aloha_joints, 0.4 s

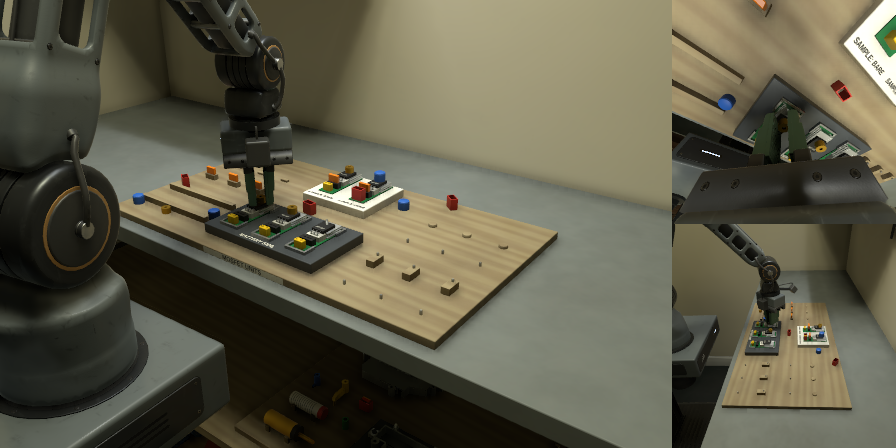R joints -10 15 122 0 42 -35, 426 65 58, 1 0 -100, 71 -70 1, 13. Torso joints 462. Base. Camera -215 -549 426, 72 54 -43, 59 -81 -2
[-0.175, 0.261, 2.136, -0.003, 0.740, -0.616, 0.14, 0.462, 0.000, 0.000, 0.000]

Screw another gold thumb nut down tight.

[-0.176, 0.261, 2.135, -0.004, 0.741, -0.469, 0.00, 0.462, 0.000, 0.000, 0.000]
